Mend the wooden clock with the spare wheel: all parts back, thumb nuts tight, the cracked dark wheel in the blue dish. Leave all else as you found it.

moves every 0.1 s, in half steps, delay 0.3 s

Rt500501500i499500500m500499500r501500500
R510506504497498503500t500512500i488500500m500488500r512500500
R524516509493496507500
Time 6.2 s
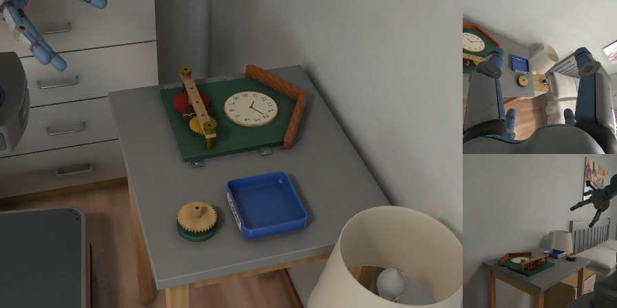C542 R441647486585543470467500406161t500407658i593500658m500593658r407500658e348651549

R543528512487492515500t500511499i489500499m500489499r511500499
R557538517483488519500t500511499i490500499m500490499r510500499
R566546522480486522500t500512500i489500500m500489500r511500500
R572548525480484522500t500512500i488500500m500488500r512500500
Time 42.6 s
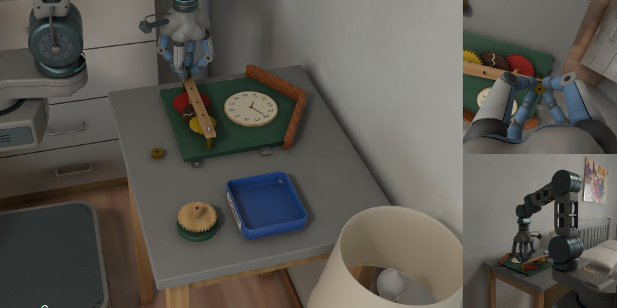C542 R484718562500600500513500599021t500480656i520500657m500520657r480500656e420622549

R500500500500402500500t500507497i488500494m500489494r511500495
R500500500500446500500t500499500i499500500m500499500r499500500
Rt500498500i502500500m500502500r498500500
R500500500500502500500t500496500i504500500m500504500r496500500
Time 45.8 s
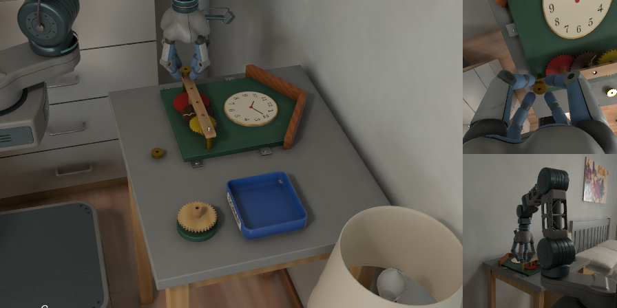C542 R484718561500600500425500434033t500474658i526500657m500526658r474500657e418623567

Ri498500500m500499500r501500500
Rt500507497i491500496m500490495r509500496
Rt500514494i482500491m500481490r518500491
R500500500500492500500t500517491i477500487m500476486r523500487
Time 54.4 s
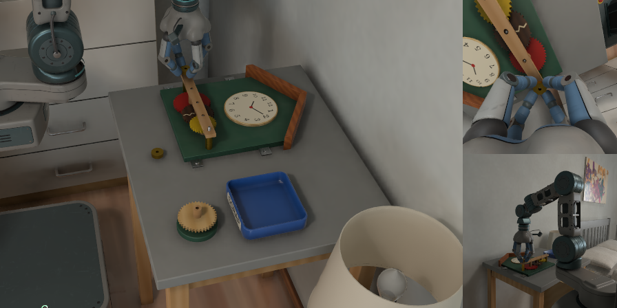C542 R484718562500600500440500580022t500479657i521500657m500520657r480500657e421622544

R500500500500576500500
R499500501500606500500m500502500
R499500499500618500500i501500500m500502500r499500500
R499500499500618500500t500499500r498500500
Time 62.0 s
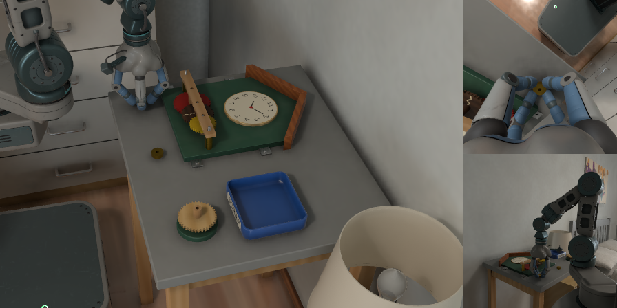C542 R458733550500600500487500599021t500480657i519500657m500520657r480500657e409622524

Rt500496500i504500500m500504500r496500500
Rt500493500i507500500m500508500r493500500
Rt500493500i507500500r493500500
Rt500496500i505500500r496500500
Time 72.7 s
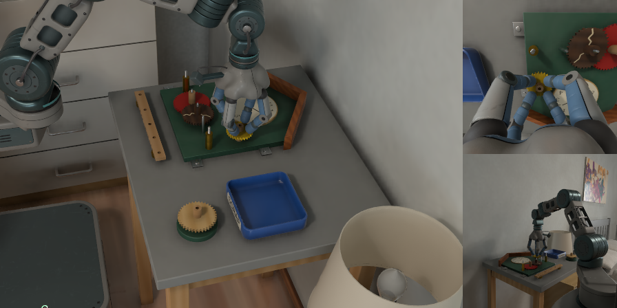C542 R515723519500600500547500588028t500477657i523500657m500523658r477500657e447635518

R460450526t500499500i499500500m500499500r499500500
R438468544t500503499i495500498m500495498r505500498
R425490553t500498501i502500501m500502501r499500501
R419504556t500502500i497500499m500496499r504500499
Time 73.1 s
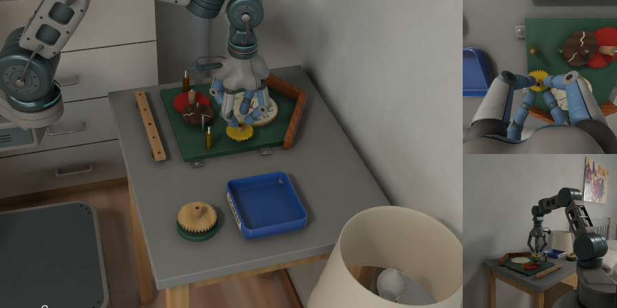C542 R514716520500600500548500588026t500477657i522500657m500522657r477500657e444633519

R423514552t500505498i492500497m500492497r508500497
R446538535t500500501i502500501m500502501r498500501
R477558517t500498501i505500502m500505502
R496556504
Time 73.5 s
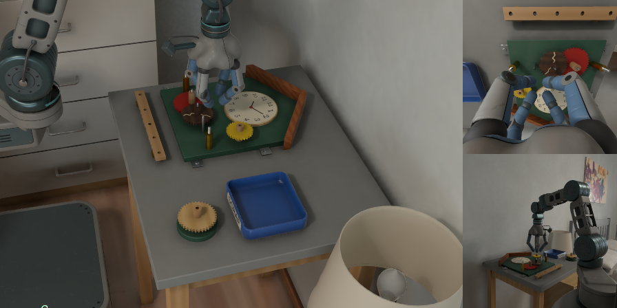C542 R499713530501600500547500588024t500477657i520500656m500520657r479500657e430626521

R500540500t500504500i498500501m500497501r503500501
R499522499r504500500
Rt500505500i495500500m500495500r505500500
R500502500t500505500i495500500m500495500r505500500
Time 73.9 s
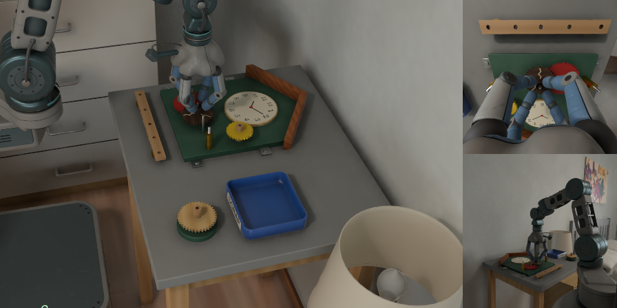C542 R492722535500600500547500588025t500478657i521500657m500521657r478500657e428626522

Rt500505500i495500500m500495500r505500500
Rt500503500i495500500m500499500r502500500
Rt500502498i496500498m500495497r504500498
Rt500506496i491500495m500489494r510500495
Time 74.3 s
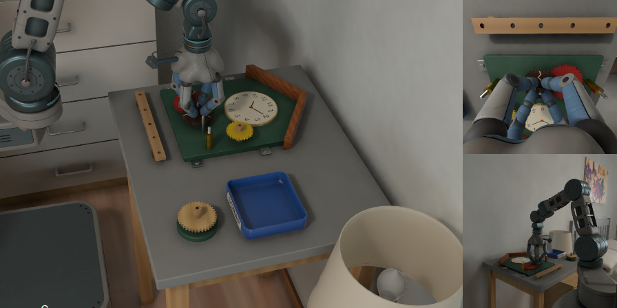C542 R492725535500600500547500588015t500483657i517500657m500517658r483500657e429626522

Rt500509495i487500492m500485492r514500492
Rt500507497i490500494m500489494r511500494
hold
Rt500506497r510500495
R500486500
R500464500
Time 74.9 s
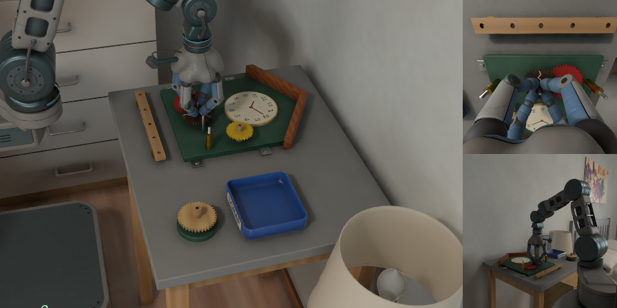C542 R492725535500600500547500588011t500485657i515500657m500515657r485500657e429626522

R500446500
R500436500t500507497i489500495m500488494r511500494
R507440490
R517454469t500508496i488500494m500486493r513500493
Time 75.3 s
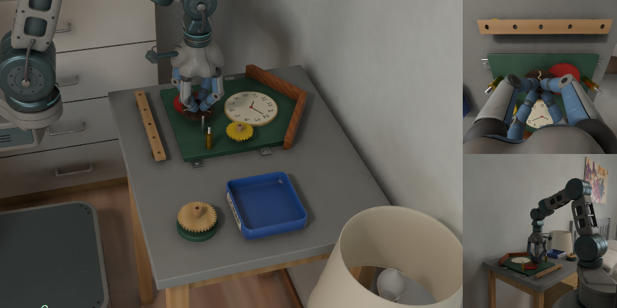C542 R492722535500600500548500588011t500485657i515500657m500515657r485500657e428626522

R531474442t500509495i486500492m500485492r514500492
R543490420
R551500408
R553502403
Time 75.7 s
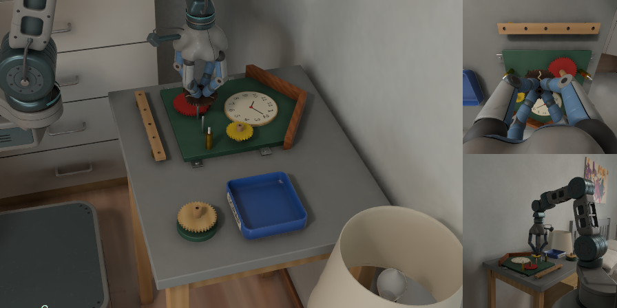C542 R494709530500600500547500588011t500485657i515500657m500515657r485500657e425625521

R552500401e548528462
R553500403e550532459
R552500401e552536461
R553502403
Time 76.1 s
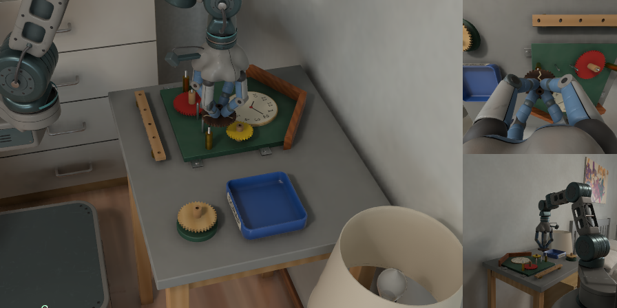C542 R505709511500600501547500588010t500486657i514500657m500515657r485500657e433628516

R552502404
R555500404
R552504410
R548514417
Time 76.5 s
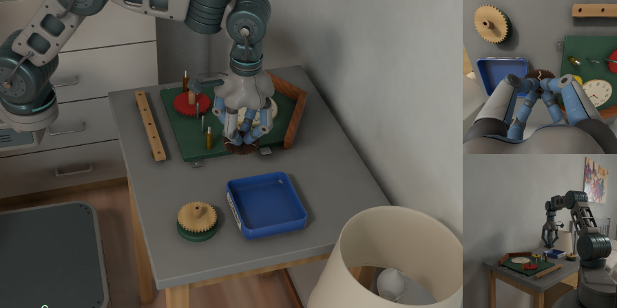C542 R516709490499600501547500588010t500486656i514500657m500515657r485500657e445636507

R534524439e550566481
R520532469e527536497
R511526491e510512501
hold
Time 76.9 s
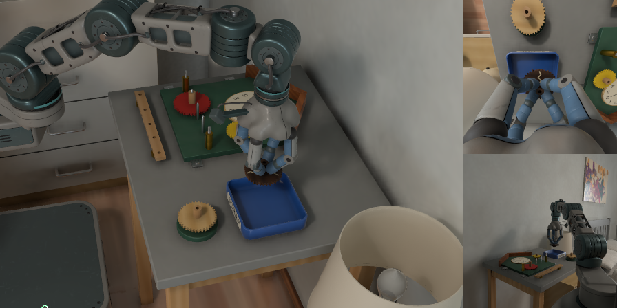C542 R526711471499600500548500588010t500486656i514500657m500515657r485500657e459651499

R501502499
hold
hold
R500514500
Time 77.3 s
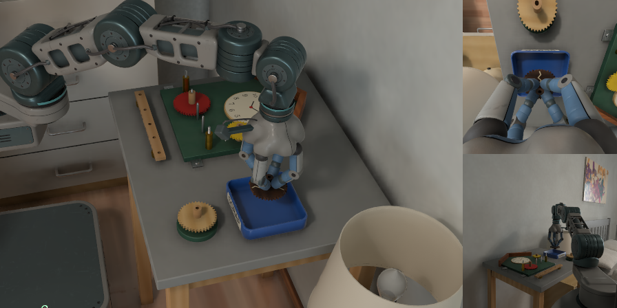C542 R528715469500600500547500588010t500486656i514500657m500515657r485500657e463656498

R500530500
R500542500
R500546500
R500538500
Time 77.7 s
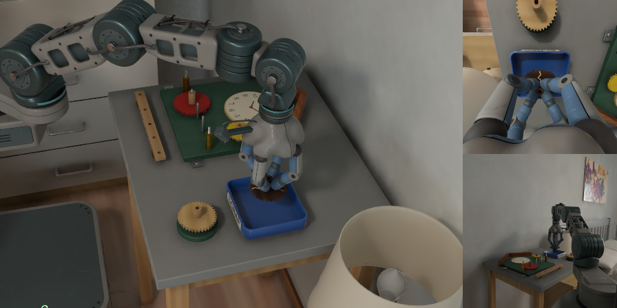C542 R528716469500600500548500588010t500486656i514500657m500515657r485500657e462656498

R501528501
R501518501
R500510500t500506497i489500494m500488494r511500494
R500502500t500502499i496500498m500496498r504500498
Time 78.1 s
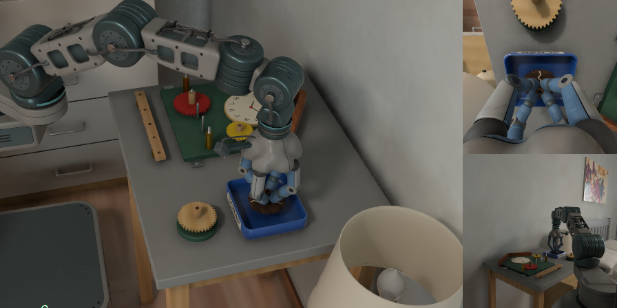C542 R528726469500600500548500588010t500486656i514500657m500515657r485500657e462656498

R500498500t500499500i501500500m500501500r499500500
Rt500497500i503500500m500503500r497500500
R500498500t500495500i505500500m500505500r495500500
Rt500490500i510500500m500510500r491500500
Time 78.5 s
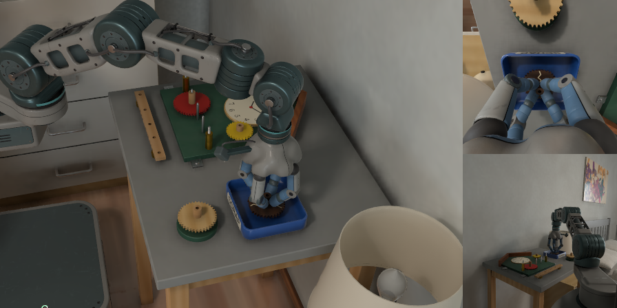C542 R528728469500600500547500588012t500485657i515500657m500515657r484500657e462656498

Rt500493500i508500500m500508500
Rr495500500
Rt500498501
R499486501t500497501i503500500m500502500r498500500
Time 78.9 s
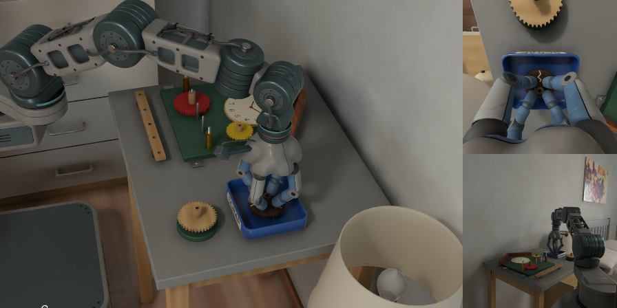C542 R528727469500600500547500588027t500477657i522500657m500522658r478500657e462656498

R499466501m500502500r498500500
R493442499
R481426494
R455436484
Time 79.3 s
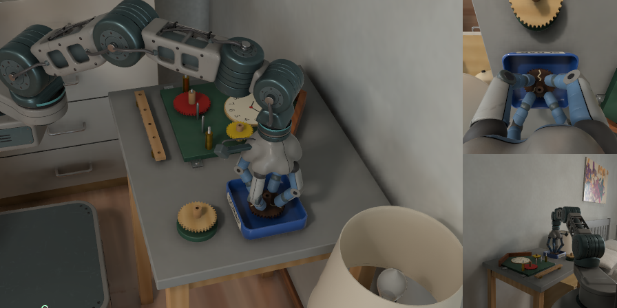C542 R528725469500600500547500588034t500473658i526500657m500526657r474500657e462656498

R427466474
R405488468
R399496468
R405500470
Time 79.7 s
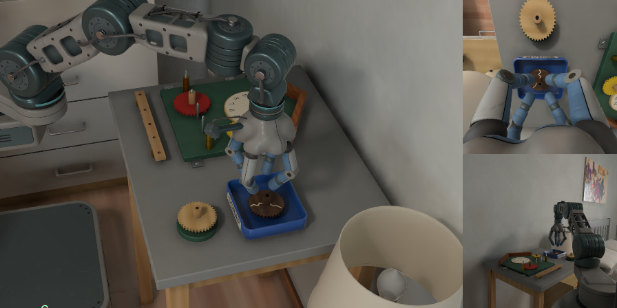C542 R522713467500600500547500588036t500472658i528500657m500527658r473500657e458650498

R417502473e434466489
R438510479
R463520488
R484520496
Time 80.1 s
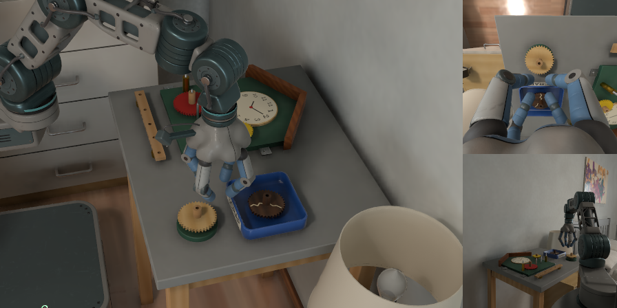C542 R502712460501600500548500588036t500472658i528500657m500527658r473500657e441636496

R496512499
hold
R500500500
hold
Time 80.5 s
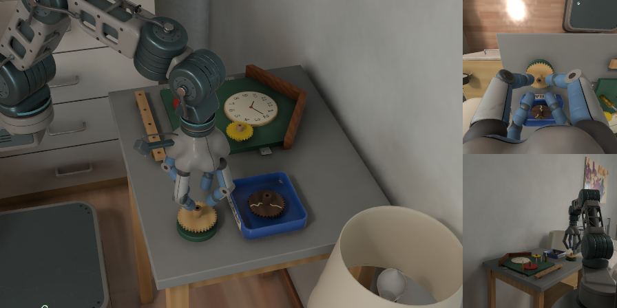C542 R495715458500600500547500588036t500472658i528500657m500527658r473500657e435633494

R500504500t500505500i496500500m500495500r504500500
R500524500
R500544500i496500500r504500500
R500546500t500503499i497500499m500496499r504500499
R500536500t500506497i492500497m500492496r508500497
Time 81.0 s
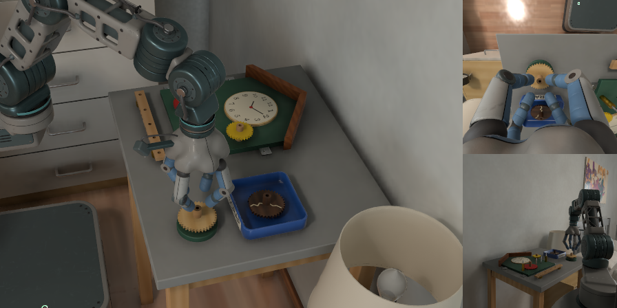C542 R495716457500600500547500588035t500473658i527500657m500527658r473500657e435634494

R500522500t500505500i496500500m500495500r504500500
Ri498500501
Rt500502501i499500502m500499502r501500502
Rt500504500i497500501m500497501r503500501
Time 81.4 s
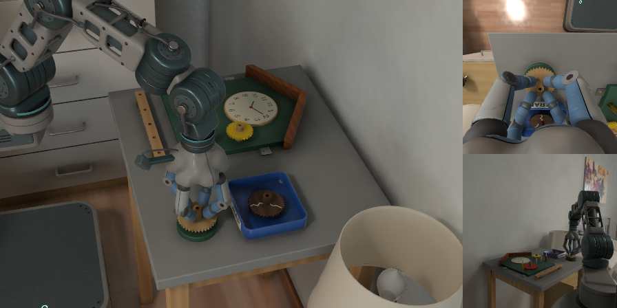C542 R495724457500600500547500588025t500478657i523500657m500522657r478500657e437635493

R500500500t500505500i496500500m500496500r504500500
Rt500505500i495500500m500495500r505500500
Rt500499500i495500500m500500499r505500500
Rt500503498i497500498m500495497r503500498
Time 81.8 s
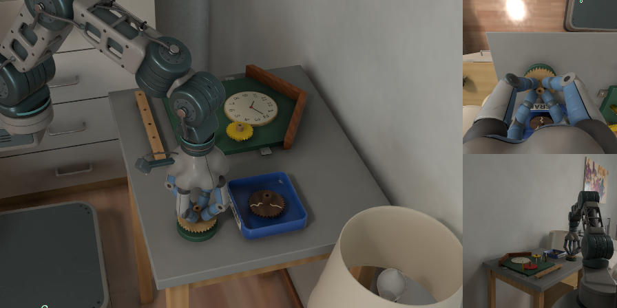C542 R495726457500600500547500588015t500484657i519500657m500517658r482500657e437635493

Rt500507496i492500495m500489494r508500495
Rt500511495i486500492m500484492r514500492
Rt500511495i486500492m500483492r514500492
Rm500484492
hold
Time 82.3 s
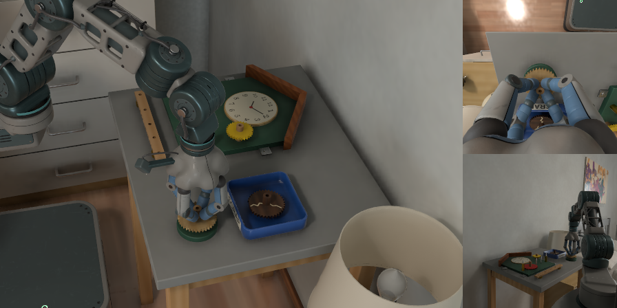C542 R495726457500600500547500588012t500485657i516500657m500516657r485500657e437635493

R500486500
R500466500
R499444507
R499426518
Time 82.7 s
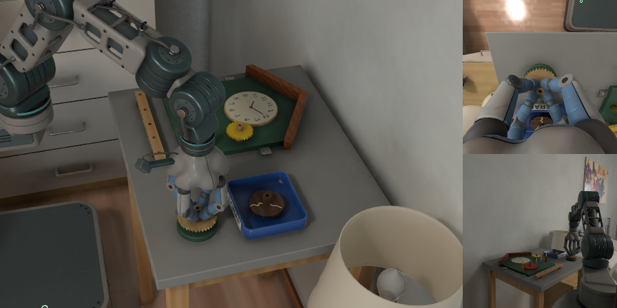C542 R495726457500600500547500588010t500486657i515500657m500515658r486500657e437635493

R498434544
R498456574
R499478594
R498492601
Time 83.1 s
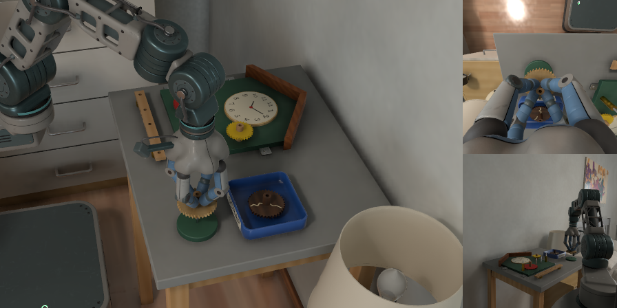C542 R495715459500600500547500588010t500486657i515500657m500515658r486500657e434633495

R498500601
R498500603
R498500603
R496500602
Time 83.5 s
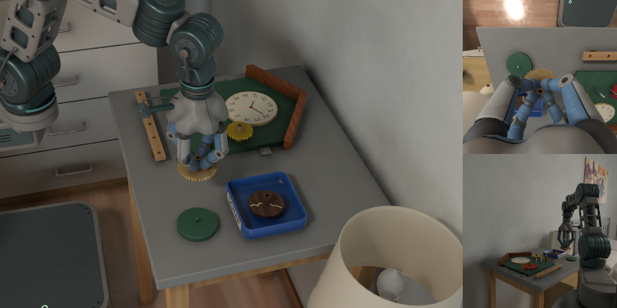C542 R494709477501600500548500588010t500486657i515500657m500515658r486500657e429628506

R498500601
R498500601e487494532
R498500601
R498500601
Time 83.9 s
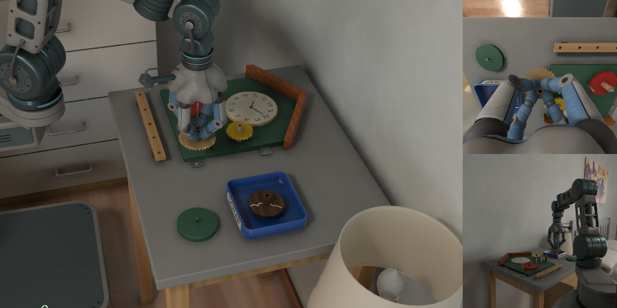C542 R493709499500600500548500588010t500486657i515500657m500515658r486500657e425625516

R497500595
R497500587
R497506562
R499518537
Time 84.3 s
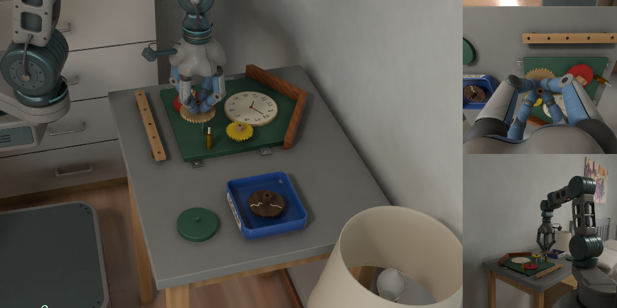C542 R493709517500600500548500588010t500486657i515500657m500515658r486500657e423623523

R501518514
hold
R499502501
R500500500
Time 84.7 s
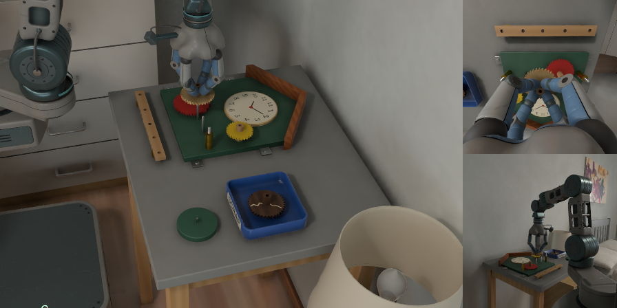C542 R492710533500600500548500588010t500486657i515500657m500515658r486500657e424623528

hold
hold
R500502500
R500504500
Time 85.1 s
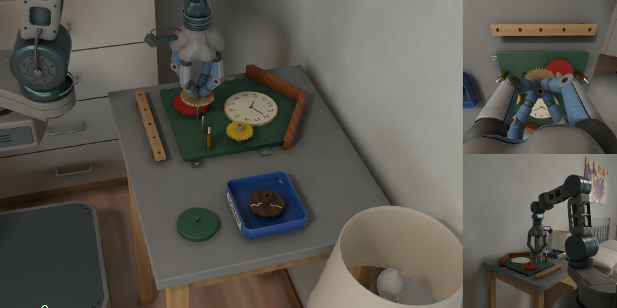C542 R492712535500600500547500588010t500486657i515500657m500515658r486500657e424623528

R499506499
R499508499
R500510500
R500510500
R500510500
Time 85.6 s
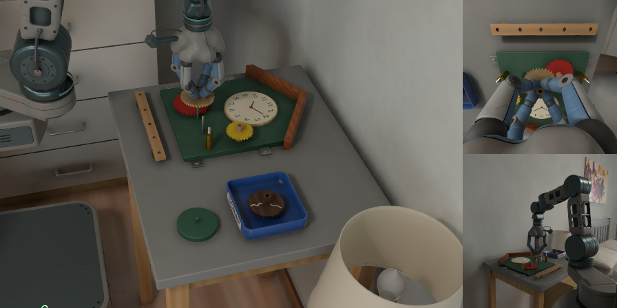C542 R492713534500600500547500588010t500486657i515500657m500515658r486500657e424623528

R500508500
hold
hold
R499502501
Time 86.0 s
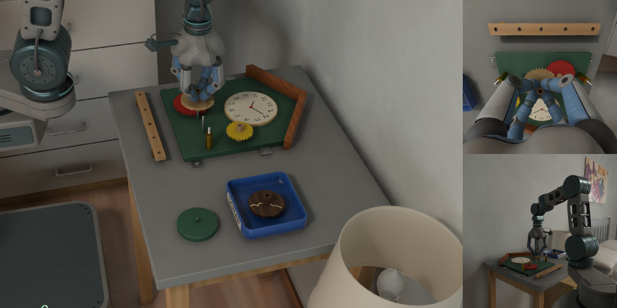C542 R492715534500600500547500588010t500486657i515500657m500515658r486500657e425623528

R500512500
R500524500
R500528500
R500528500
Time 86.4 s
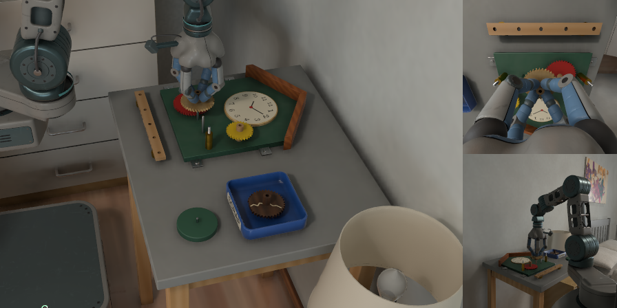C542 R492716535500600500547500588010t500486657i515500657m500515658r486500657e425623528

R500528500
R500526500
R499518499
R500510500t500507496i490500495m500488494r510500495
